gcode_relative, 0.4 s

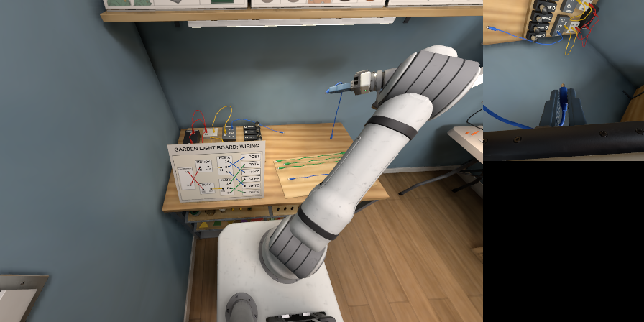R 599 -280 411, 46 75 -47, -48 65 58, 11. Base. Camera -3 145 772, 59 -4 -80, -7 -100 0

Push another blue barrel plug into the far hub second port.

G91 G1 X27.6 Y3.2 Z-5.0 A-1.9 B-5.7 C5.9 S0.0
